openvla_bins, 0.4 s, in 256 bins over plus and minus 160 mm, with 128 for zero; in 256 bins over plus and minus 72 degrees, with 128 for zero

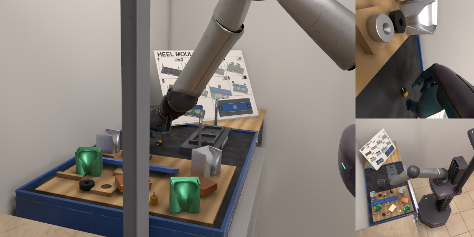R -59 55 1082, 20 52 83, -95 -10 29, 14, tips 15 27 124, 15 68 125, 6 44 74, -10 40 66, -22 39 60. Base. Camera 357, 3 -97 -25

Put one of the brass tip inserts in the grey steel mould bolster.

128 139 131 128 128 128 36 128 128 128 128 128 128 128 128 128 128 128 128 128 128 128 128 128 128
